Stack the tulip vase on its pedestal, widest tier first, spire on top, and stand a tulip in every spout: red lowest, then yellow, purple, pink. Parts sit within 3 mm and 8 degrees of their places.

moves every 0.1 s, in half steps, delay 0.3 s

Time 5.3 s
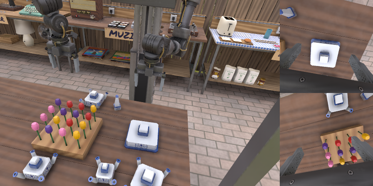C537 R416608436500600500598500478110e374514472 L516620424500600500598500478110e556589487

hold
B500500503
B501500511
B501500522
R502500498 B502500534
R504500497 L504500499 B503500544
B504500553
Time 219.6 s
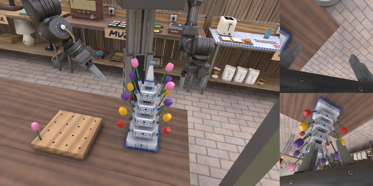C537 R463596394559580502459528587043e384507432 L572622435500600500596500528110e577592509

R401558469509540505500
R401556473509538505500
R400554477510538503500e492516511
R402550477510538503500
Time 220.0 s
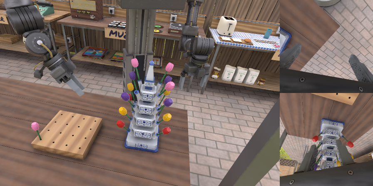C537 R447606387557582495480520596043e382510435 L572622435500600500596500528110e577592509

R402548479509540505500
R406546479511540506500
R408542482511540506500
R412542480511538506500
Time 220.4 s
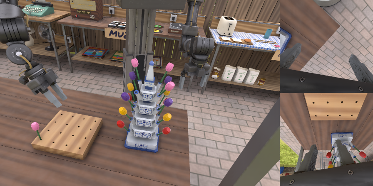C537 R427617383552584487505513599043e380514438 L572622435500600500596500528110e577592509

R418546481511536506500
R430552483509532505500
R453554490506522503500
R476550495502512502500
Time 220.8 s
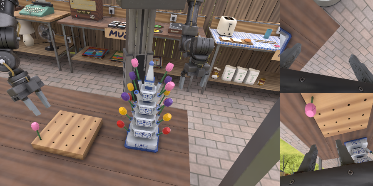C537 R409626379545587480531505595043e380519439 L572622435500600500596500528110e577592509

R492532499
hold
hold
hold
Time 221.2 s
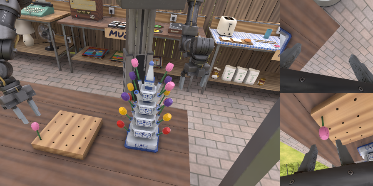C537 R399636377540589478546501589043e385527437 L572622435500600500596500528110e577592509

hold
hold
R500498498
hold
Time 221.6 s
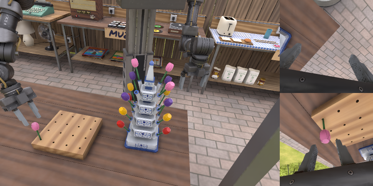C537 R398638377539589477546502589043e385528437 L572622435500600500596500528110e577592509

hold
R502500500
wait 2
R500524500
R500546500
R502556498
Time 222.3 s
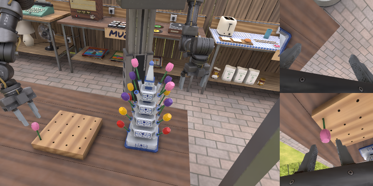C537 R398637376539589477546502589043e385528437 L572622435500600500596500528110e577592509

R502546498
R502528500
hold
hold
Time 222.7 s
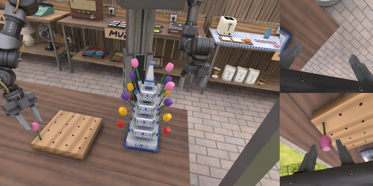C537 R398644376540589477546502589043e390535436 L572622435500600500596500528110e577592509

R500498500500500500479
hold
hold
hold
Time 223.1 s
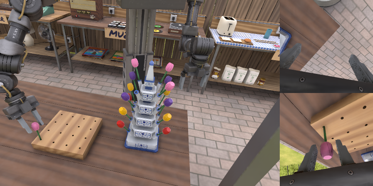C537 R399648376540589477546502589043e392539435 L572622435500600500596500528110e577592509

R500496500
R500478500500500500495
R500454500
R497428504
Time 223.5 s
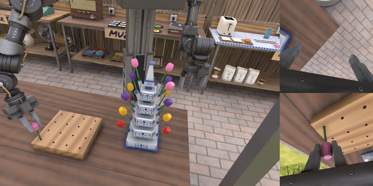C537 R399648376540589477546502589025e392539435 L572622435500600500596500528110e577592509

R499410506500500498500e450414513
R499392506
R505384505
R516380502503498496500
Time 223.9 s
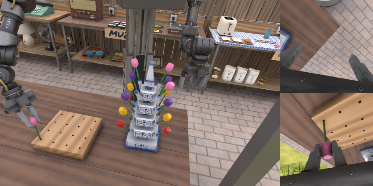C537 R398638376539589477547502589025e387531437 L572623435500600500596500528110e577592509

R530382500503494492500
R557398497504490486500
R585418495504488482500
R608438492507486481500
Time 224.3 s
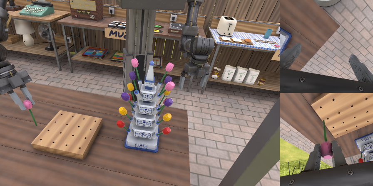C537 R400615377541588478546501589025e377514442 L572622435500600500596500528110e577592509

R618452492507486479500
R622458494509484481500e529492464
R622456496508484483500e532492460
R617450497508484485500e534488460
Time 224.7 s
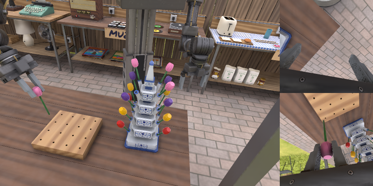C537 R417600376552584484539493592025e376508443 L572622435500600500596500528110e577592509

R615450499510484487500
R613448499510486489500
R615444499510486489500
R611444501510486489500
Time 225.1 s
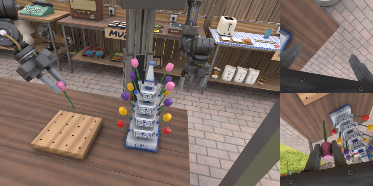C537 R440591375562578495527485595025e381507436 L572622435500600500596500528110e577592509

R611440501511486489500
R609438500511488489500
R609442500511490491500e556484455
R608458504509492491500e556490461
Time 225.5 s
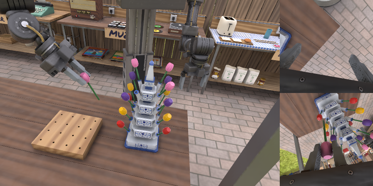C537 R462580374568573506517477596025e389505427 L572623435500600500596500528110e577592509

R602478509509492491500
R573506514
R543522512503498496500
R519524509
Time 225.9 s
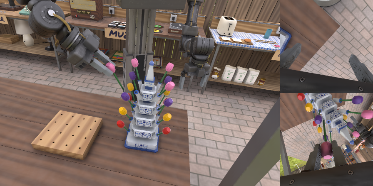C537 R484570374571568516509469595025e400502418 L572622435500600500596500528110e577592509

R505514507
R501506504
hold
hold
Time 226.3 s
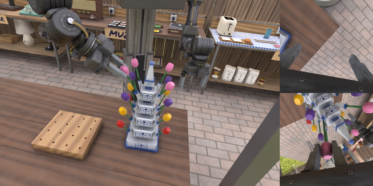C537 R492574377573566519506467594025e406506415 L572622435500600500596500528110e577592509

hold
hold
hold
R500504502
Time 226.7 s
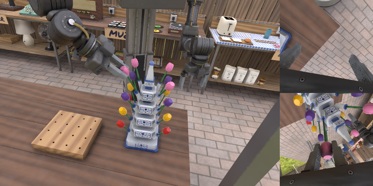C537 R493574377573566518506467594025e406506415 L572622435500600500596500528110e577592509

R502506502500500502500
R503510504
R505510505
R505512505
R506510503
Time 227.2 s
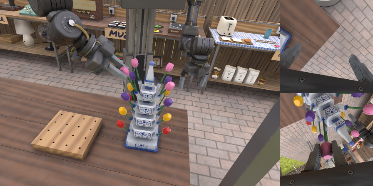C537 R492575377572566518506467594025e406506415 L572622435500600500596500528110e577592509

hold
R502502502
hold
hold
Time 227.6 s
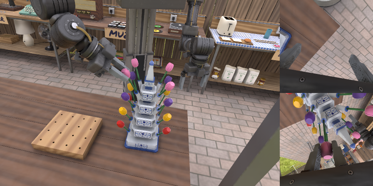C537 R493577378572567518507467594025e407508415 L572622435500600500596500528110e577592509

hold
hold
R503510504
R509522507
R513530510
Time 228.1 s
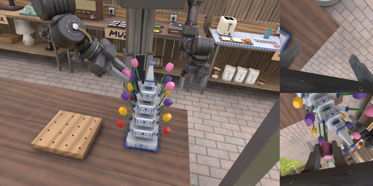C537 R494577378572567518507467594025e407508415 L572622435500600500596500528110e577592509

R513528510
R511522510
R507516507500500500518
hold
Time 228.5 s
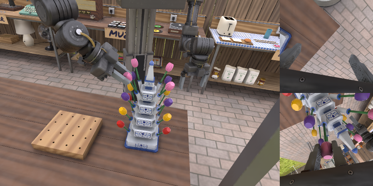C537 R495582379572567519506467594025e407510414 L572622435500600500596500528110e577592509

hold
R500500500
R498498500
R485480494
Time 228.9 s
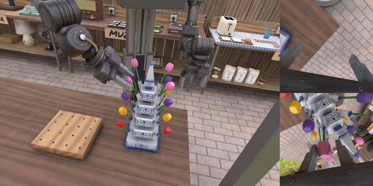C537 R497584380572567519506467594043e408512414 L572622435500600500596500528110e577592509

R467462490
R440450494
R417452505
R401468517e434470544
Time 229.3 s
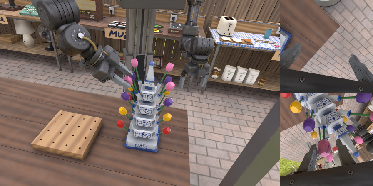C537 R495582379572567519507467594043e408511414 L572623435500600500596500528110e577592509

R402486527e435478546
R420498526e449486538
R443500521
R470500512
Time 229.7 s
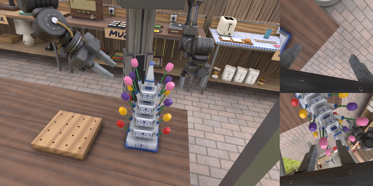C537 R478575381572567518507467594043e398505420 L572623435500600500596500528110e577592509

hold
hold
hold
hold
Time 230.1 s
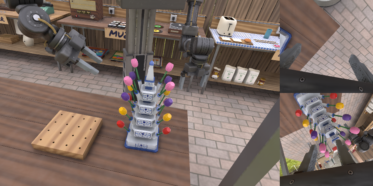C537 R468574385572567518507467594043e390503427 L572622435500600500596500528110e577592509

hold
hold
hold
hold
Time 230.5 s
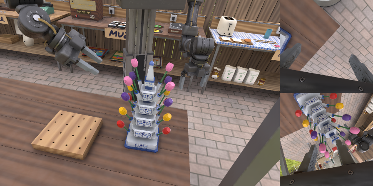C537 R468574385572567519506467594043e390503427 L572622435500600500596500528110e577592509

hold
hold
R500500500
hold
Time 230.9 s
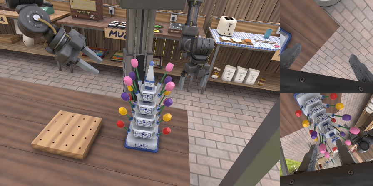C537 R468574385572567519506467594043e390503427 L572622435500600500596500528110e577592509

done
